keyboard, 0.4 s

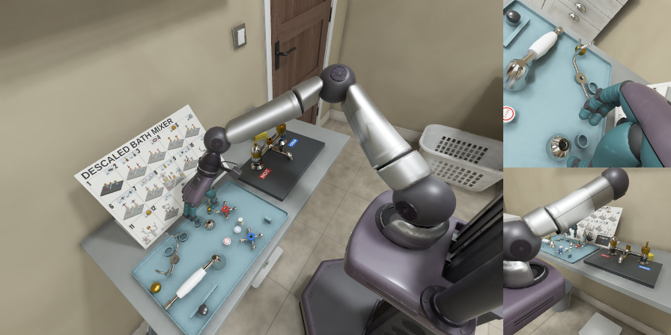R -198 598 415, 0 100 0, -72 0 -69, 46, tips 15 16 125, 24 77 126, 6 78 126, -10 40 65, -21 39 59. Base. Camera 1504, -6 71 71, 100 9 0

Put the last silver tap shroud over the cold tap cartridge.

> f7
